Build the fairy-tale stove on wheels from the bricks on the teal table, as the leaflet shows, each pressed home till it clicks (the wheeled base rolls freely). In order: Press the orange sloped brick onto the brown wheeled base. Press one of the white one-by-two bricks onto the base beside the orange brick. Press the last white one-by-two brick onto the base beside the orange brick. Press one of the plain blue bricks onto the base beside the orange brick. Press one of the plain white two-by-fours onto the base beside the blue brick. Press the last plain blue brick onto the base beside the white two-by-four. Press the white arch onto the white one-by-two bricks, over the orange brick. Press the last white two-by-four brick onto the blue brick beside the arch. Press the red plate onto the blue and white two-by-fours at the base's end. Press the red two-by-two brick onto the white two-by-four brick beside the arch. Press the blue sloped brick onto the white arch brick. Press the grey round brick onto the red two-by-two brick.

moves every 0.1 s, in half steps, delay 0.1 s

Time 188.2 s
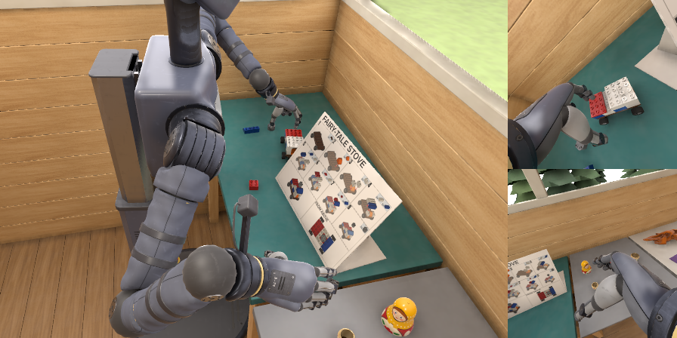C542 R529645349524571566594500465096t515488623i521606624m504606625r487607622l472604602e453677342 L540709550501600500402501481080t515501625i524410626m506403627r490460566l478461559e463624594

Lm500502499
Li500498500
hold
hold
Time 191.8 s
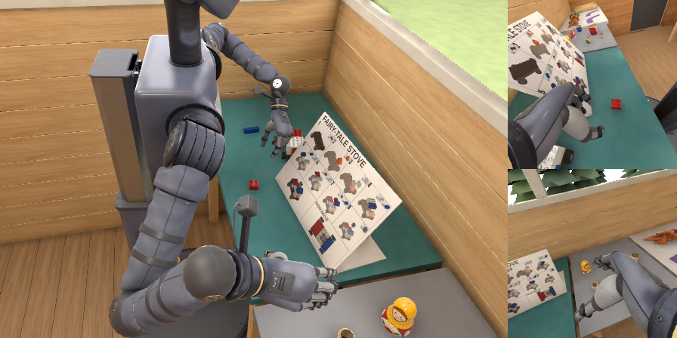C542 R529645350524571566594500465096t515488623i521606624m504606625r487607622l472604602e452677342 L523708508463591482457500590031t515485624i515422626m506456574r490460566l479461560e475645590

L482518452502538497500e547550476
L481520449502538494500e548552472
L480526448501534496500e542552470
L480528448501530496500
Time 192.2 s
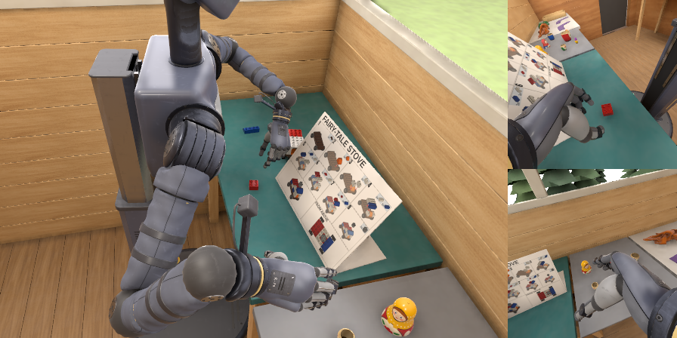C542 R529645350524571566594500465096t515488623i521606624m504606625r487607622l472604602e452677342 L519713498462592494484500599031t515485624i515422626m506456574r490460566l479461560e485656584

L482530458500524497500
L486528466501518498500
L491524480
L494516488500502500500
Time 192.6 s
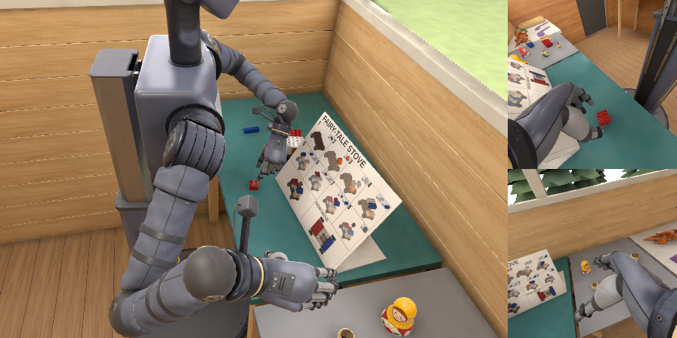C542 R529645350524571566594500465096t515488623i521606624m504606625r487607622l472604602e452677342 L516718491462593499497500600031t515485624i515422626m506456574r490460566l479461560e490663580

L498508496
hold
L500500500
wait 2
L493512499
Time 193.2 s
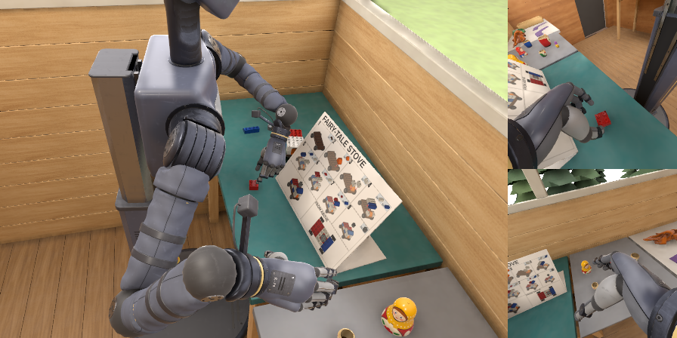C542 R529645350524571566594500465096t515488623i521606624m504606625r487607622l472604602e452677342 L516720490462593499497500600031t515485624i515422626m506456574r490460566l479461560e490664578

L486524499
L486534499
L490538500498498499500t500499500i500501500
L496536499t500495499i500505499l500500499
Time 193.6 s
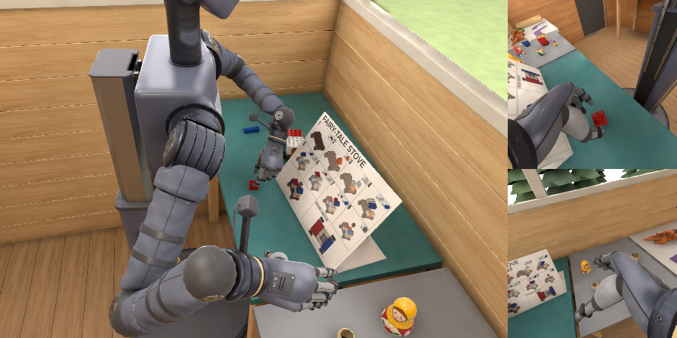C542 R529645350524571566594500465096t515488623i521606624m504606625r487607622l472604602e452677342 L514724490462593499497500600031t515485624i515422626m506456574r490460566l479461560e489666578

L497528500500500500500t500497500i500504500l501500500
L500516500t500497500i500503500l501500500
L501508498t500492499i500507499m500500498r500500498l500500499
Lt500498500i500502500m500500501r500500501l499500500
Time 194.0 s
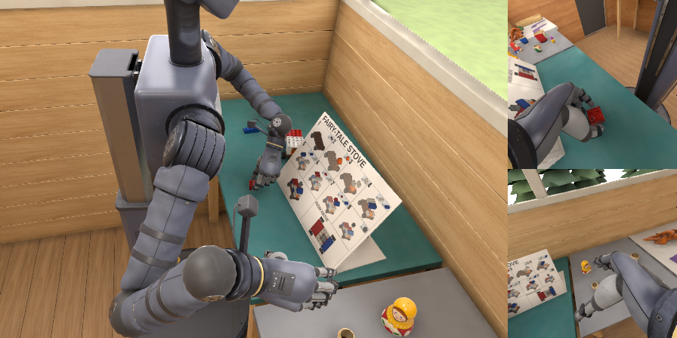C542 R529645350524571566594500465096t515488623i521606624m504606625r487607622l472604602e452677342 L513730490463593498496500600026t515482624i515425625m506456574r490460566l479461559e488668577

Lt500493499i500507499m500500499r500500499l500500499
Lt500499501i500502501m500500501r500500501l500500501
Lt500497500i500503500m500500501
Lt500501500i500500501
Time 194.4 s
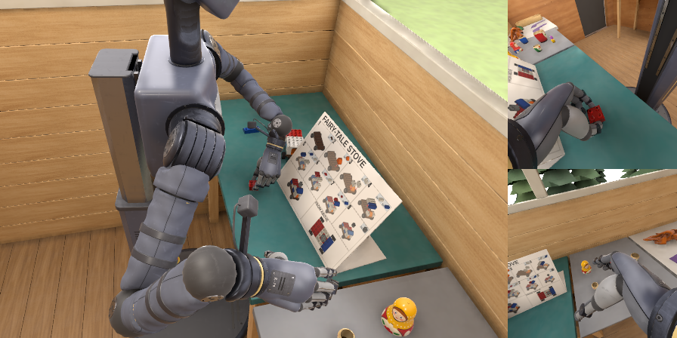C542 R529645350524571566594500465096t515488623i521606624m504606625r487607622l472604602e452677342 L513731490463593498496500600018t515476624i515431625m506457574r490460566l478461559e488668577

Lt501494499i501506499m500500499r500500499l501500499
Lt501488497i502512497m500500497r500500497l501500497
Lt501484497i502516496
Lm500500497r500500497l501500497
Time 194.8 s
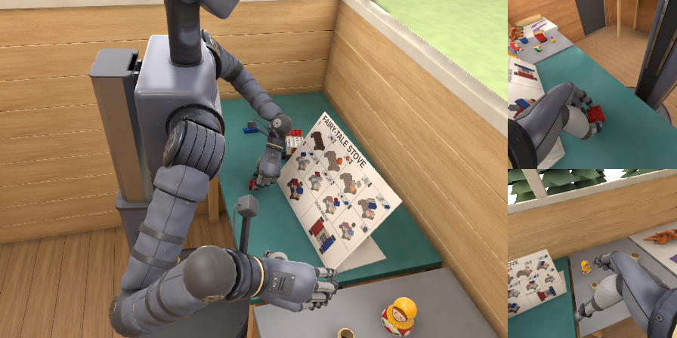C542 R529645350524571566594500465096t515488623i521606624m504606625r487607622l472604602e452677342 L513730490463593498496500600015t516474624i516433625m506457572r490460564l479461558e488668577

L500490500m500500497r500500497l501500497
L500480500m500500497
L500466500m500500497r500500497l500500498
L500456500m500500497r500500497l500500498
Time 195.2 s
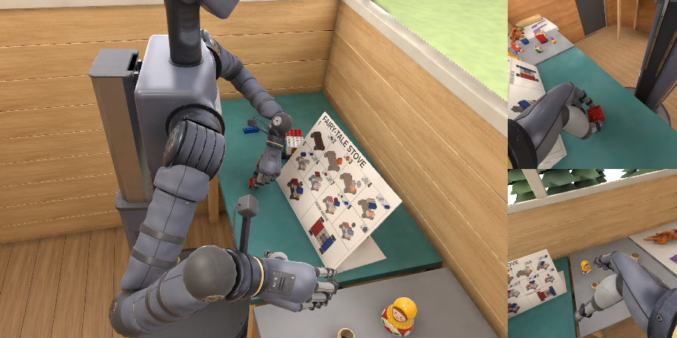C542 R529645350524571566594500465096t515488623i521606624m504606625r487607622l472604602e452677342 L513728490463593498496500600014t515474624i516433625m506457568r490460561l479461554e488667577

L499458502
L499466502m500500497r500499498l500499498
L500480500
hold
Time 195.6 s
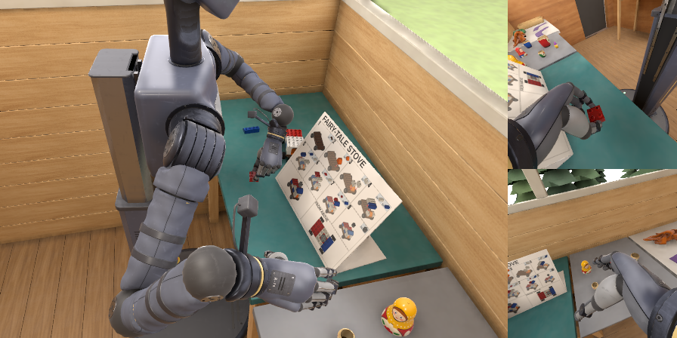C542 R529645350524571566594500465096t515488623i521606624m504606625r487607622l472604602e452677342 L513719490463593498496500600015t515474624i516433625m506457565r491459558l479460552e489664579

Lm500499498r499499499l500499499
hold
L498498503
L488490516m500499500r500499499l500499500
L475480534
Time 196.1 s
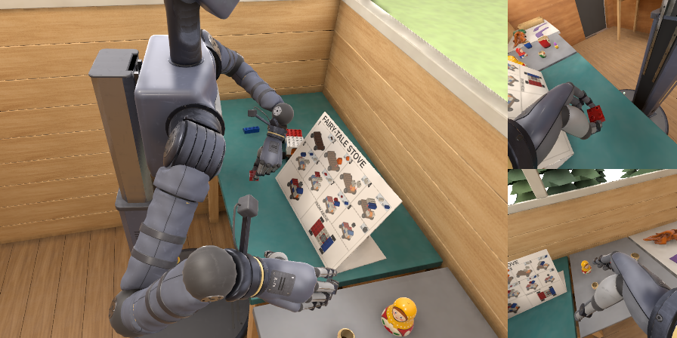C542 R529645350524571566594500465096t515488623i521606624m504606625r487607622l472604602e452677342 L513719491463593498496500600015t515474624i516433625m506456563r490459557l478459551e488664580

L466468555
L463460573
L473456586500502500500
L487454594
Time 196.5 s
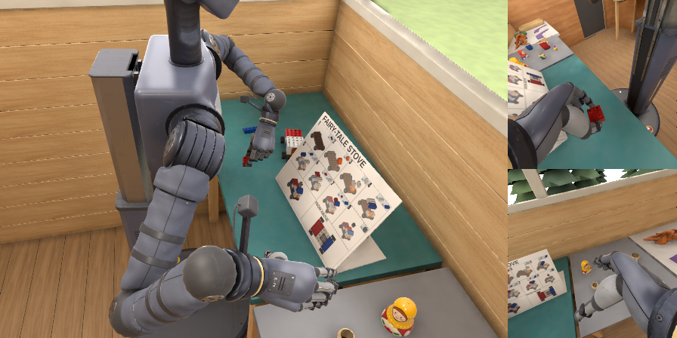C542 R529645350524571566594500466096t515488623i521606624m504606625r487607622l472604602e452677342 L506712503463593498496500600015t515474624i516433625m506455563r490458556l478458551e480652587

L510456597500502503500
L529462595
L550468588500502503500
L567476579
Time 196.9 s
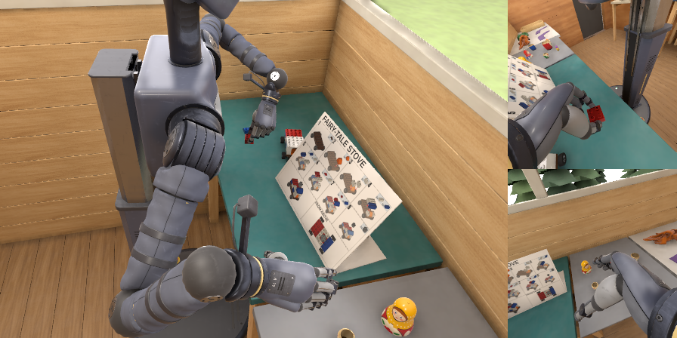C542 R529645350524571566594500466096t515488623i521606624m504606625r487607622l472604602e452677342 L509703524462593499497500600015t515474624i516433625m506455563r490458556l478458551e470635593

L583484566
L595492555502502501500
L601500540e569552481
L604506526502502501500e580550474
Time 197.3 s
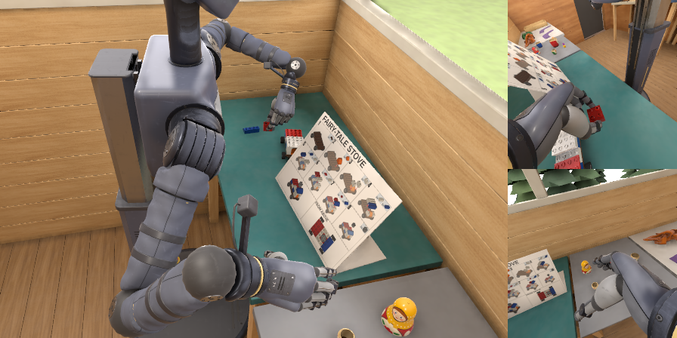C542 R529645350524571566594500465096t515488623i521606624m504606625r487607622l472604602e452677342 L527700537462592499498500600015t515474624i516433625m506455563r490458556l478458551e476640592

L597508513
L586510504
L568512498
L551512497t502485496r500499499
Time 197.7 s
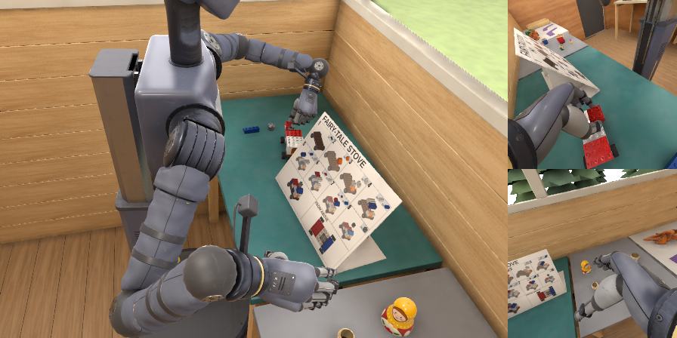C542 R529645350524571566594500465096t515488623i521606624m504606625r487607622l472604602e452677342 L547701540461592499499500600015t515474624i516433625m506455563r490458556l478458551e492649585

L528514497
L508514499
L500512500
L500510500
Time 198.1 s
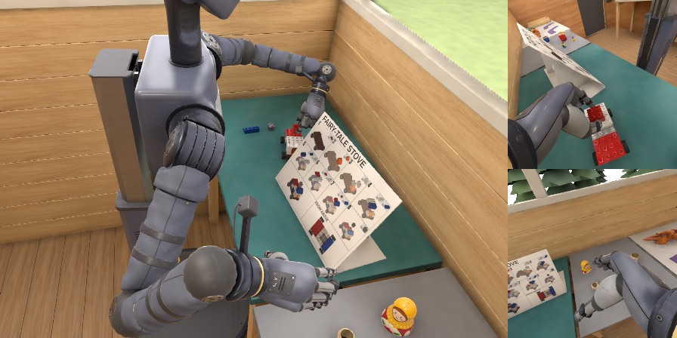C542 R529645350524571566594500465096t515488623i521606624m504606625r487607622l472604602e452677342 L552704540461592500499500600015t516474624i516433625m506455563r490457556l478458551e498652582

L500508500
hold
hold
hold
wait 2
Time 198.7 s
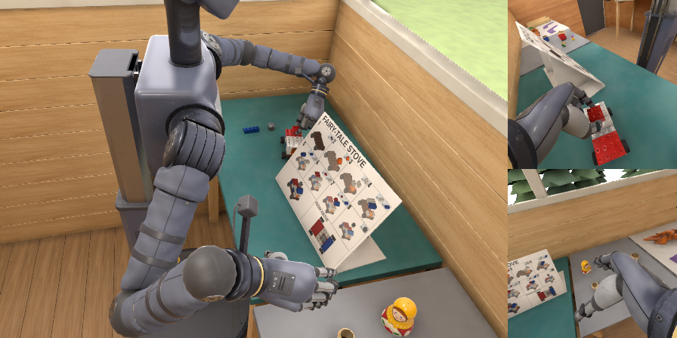C542 R529645350524571566594500465096t515488623i521606624m504606625r487607622l472604602e452677342 L552706540461592500499500600015t516474624i516433625m506455563r490457556l478458551e498653581

hold
L500510500498502499500
L499518502
L499524502
L500524500
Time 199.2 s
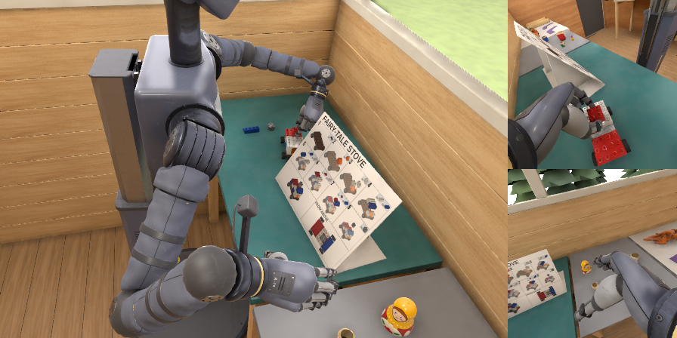C542 R529645350524571566594500465096t515488623i521606624m504606625r487607622l472604602e452677342 L552708540462592500500500600015t516474624i516433625m506455563r490457556l478458551e498654581

L500520500
L500514500
L502508501500494500500
L503504500500490500500
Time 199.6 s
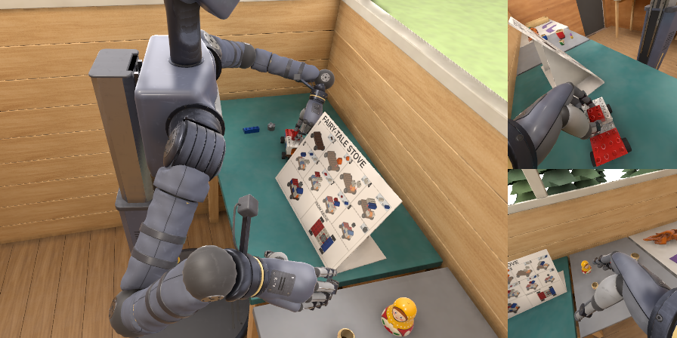C542 R529645350524571566594500465096t515488623i521606624m504606625r487607622l472604602e452677342 L552712540462592499499500600015t516474624i516433625m506455563r490457556l478458551e498655580

L503502500500504500500
L501502498500518500500
L500502500500504500500
L497500500500486500500
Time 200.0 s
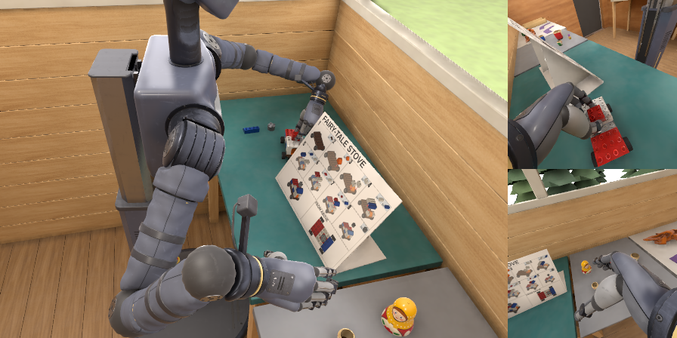C542 R529645350524571566594500465096t515488623i521606624m504606625r487607622l472604602e452677342 L552712539462592501503501600015t517474624i516433625m506455563r490457556l478458551e500656579

L496500502500496500500
L494502501500514500500
L498502499500504500500
L500502500500486500500
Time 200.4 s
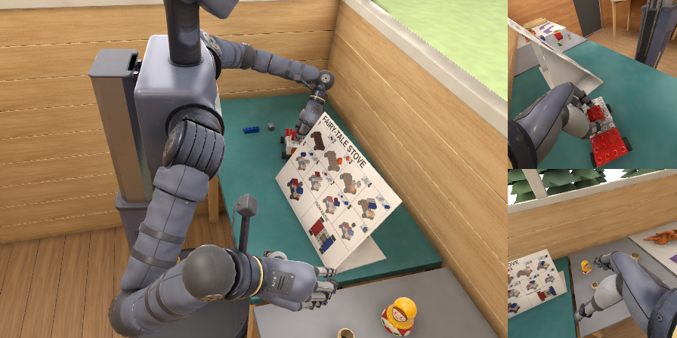C542 R529645350524571566594500465096t515488623i521606624m504606625r487607622l472604602e452677342 L552712540462592501503501600015t516474624i516433625m506455563r490457556l478458551e499656580

L499502502500490500500
L502504501500504500500
L503508500
L501510498
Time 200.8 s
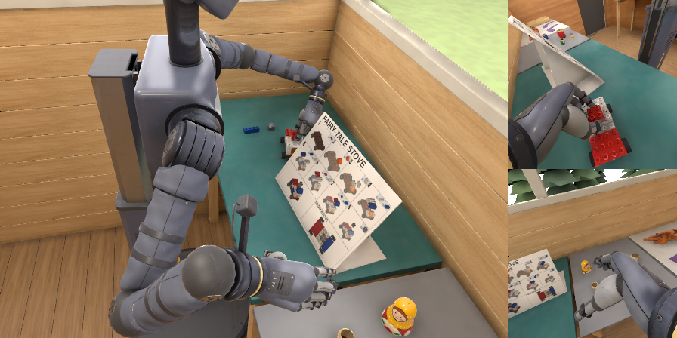C542 R529645350524571566594500465096t515488623i521606624m504606625r487607622l472604602e452677342 L552713540462592499500501600015t516474624i516432625m506455563r490457556l478458551e499656580

hold
hold
hold
hold
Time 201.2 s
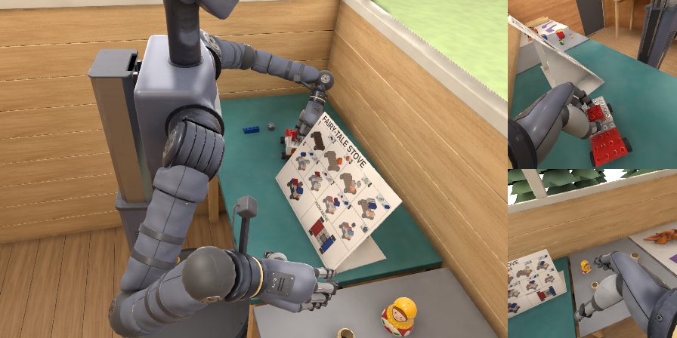C542 R529645349524571566594500465096t515488623i521606624m504606625r487607622l472604602e452677342 L552713539462592499500501600015t517473624i516432625m506455563r490457556l478458551e499656580

hold
L499512502t500482495i502518495r500500501
L500518503t502471489i504529488
L500522503t502467486i505533485
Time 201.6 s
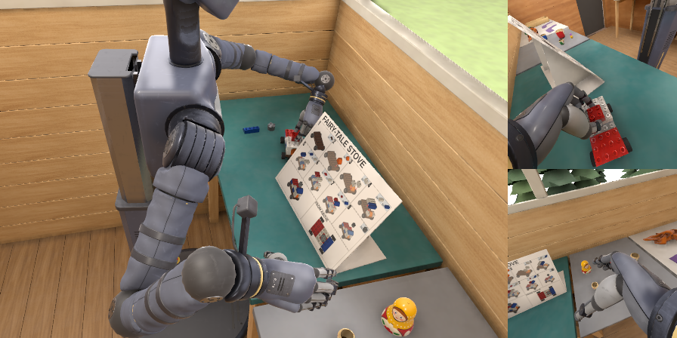C542 R529645349524571566594500465096t515488623i521606624m504606625r487607622l472604602e452677342 L552713539462592500500501600015t516473624i516433625m506455563r490457556l478458551e499656580

L499522502t502465486i505534485
L499522502503500500500r499500499
L500524503504500498500
L499524504500500500500
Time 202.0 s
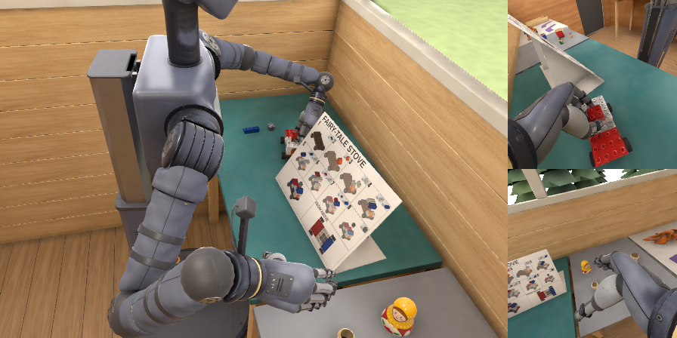C542 R528645349524571566594500465096t515488623i521606624m504606625r487607622l472604602e452677342 L552714539462592500500500600014t517473624i516434625m506455563r490457556l478458551e499657579

L501524506495500503500
L501520506498500503500
L499516504503500500500
L500514503e496494505
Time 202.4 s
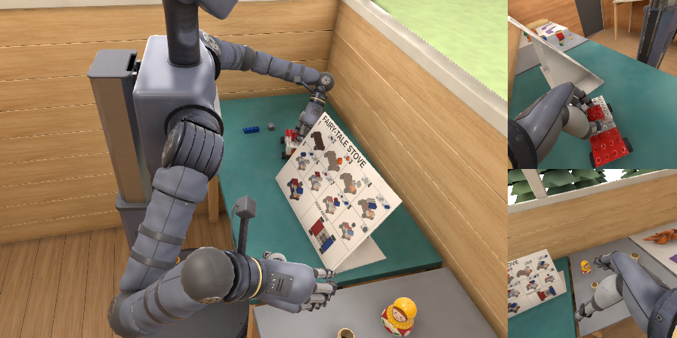C542 R528645349524571566594500465096t515488623i521606624m504606625r487607622l472604602e452677342 L552714539461592499501501600014t517473624i516434625m506455563r489457556l478458551e500657579

hold
hold
hold
hold
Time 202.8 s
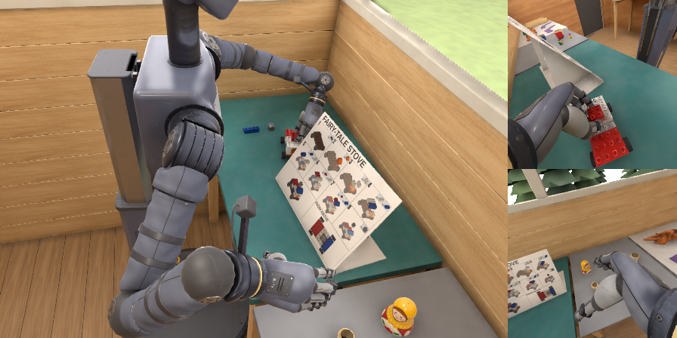C542 R529645349524571566594500465096t515488623i521606624m504606625r487607622l472604602e452677342 L552714539462592500501501600014t517473624i516434625m506455563r489457556l478458551e499656580

L500508503t501481495i503518495
L500500503t500501500i500501500
L500500503t500501500i500499500
L499500502500498500500t500502500i499498500
L500498500t500502500i500497500
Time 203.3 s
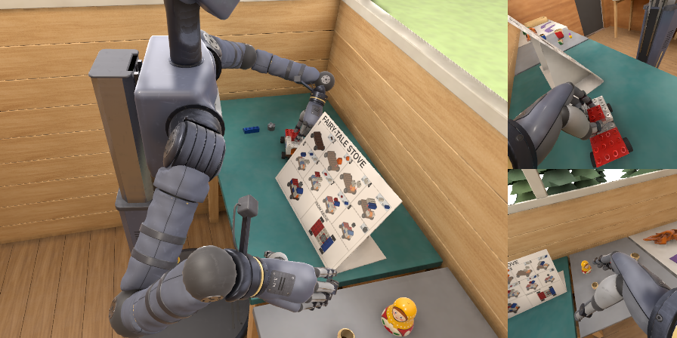C542 R529645350524571566594500465096t515488623i521606624m504606625r487607622l472604602e452677342 L552714540462592500501500600017t517476624i516432625m506455563r489457556l478458551e499656580

L500496500
L500490500
L502482501t500504500i500498500m500501504r500500503l501502502
L507464501t499503500i500498500m500500506r500501504l501502503
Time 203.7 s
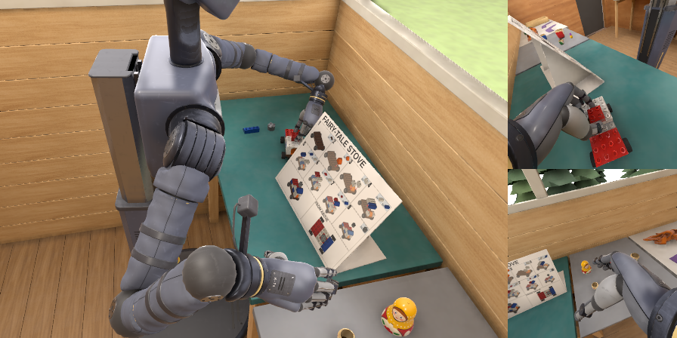C542 R529645350524571566594500465096t515488623i521606624m504606625r487607622l472604602e452677342 L552713540462592500500501600020t517477624i516429625m506455563r489457556l478458551e499655580

L513448500i499498500m500500506r500502507l501502506
L517448498i499498500m500500506
L517460498t499500500m500501505r500499503
L513478500m500501504r500500502l500500502
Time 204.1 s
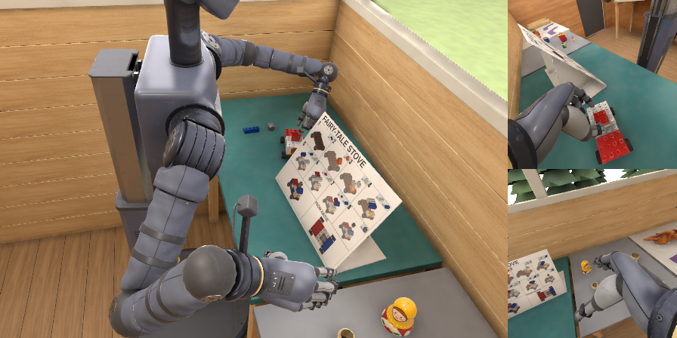C542 R529645350524571566594500465096t515488623i521606624m504606625r487607622l472604602e452677342 L554703540462592500500500600024t516480624i515427625m506455570r490459562l479461557e500653581

Lr500500502l500500502
hold
hold
L491492511502492501500t499509500i500492500r500501501
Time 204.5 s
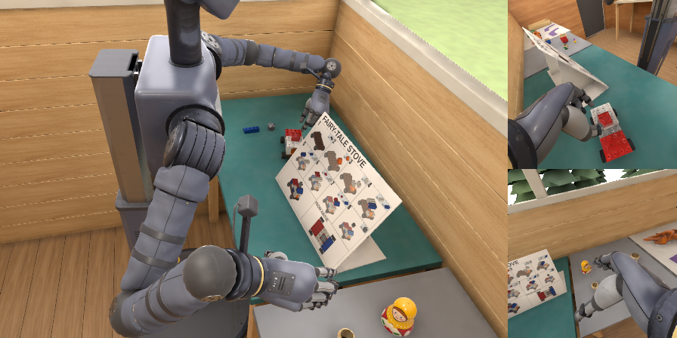C542 R529645350524571566594500465096t515488623i521606624m504606625r487607622l472604602e452677342 L556700540462592500500501600024t515480624i515426625m506456574r490459565l478461559e502652580

L485482522502484501500t499517500i500483500
L480474528503476500500t500519500i500481500
L479472529504470501500
L482472529507464501500
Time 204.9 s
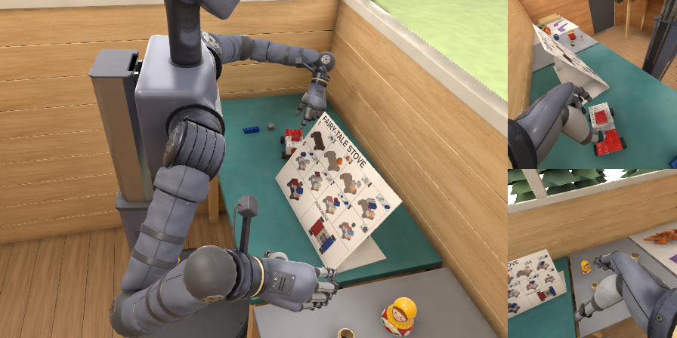C542 R529645350524571566594500466096t515488623i521606624m504606625r487607622l472604602e452677342 L553696544462592496487499599050t515497625i515408626m506456574r490460566l478461559e496649584

L486474524507462501500
L487478520507462501500
L488480518507464501500
L489480520507464501500
